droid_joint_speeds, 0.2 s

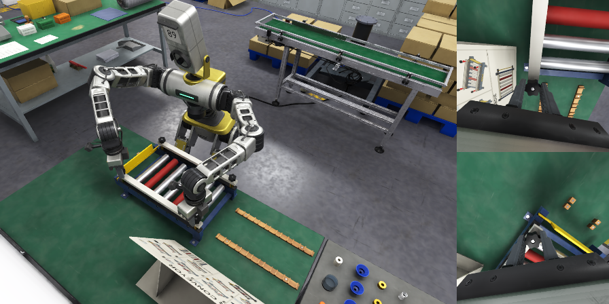R joints 115 10 -117 67 -58 81 98, 524 -53 138, 0 0 -100, -76 -65 0, 30. L joints 104 37 -101 56 -79 94 -88, 573 313 139, 0 0 -100, -96 28 0, 29. Torso joints 292. Base. Camera 1010 601 997, -65 -27 -71, -43 90 5

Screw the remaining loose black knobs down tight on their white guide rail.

[0.14, -0.08, -0.27, 0.01, 0.25, -0.15, 2.12, 1.00, 0.00, 0.00, -0.02, 0.00, 0.02, -0.01, -2.25, 1.00, 0.003, 0.000, 0.000, 0.00]
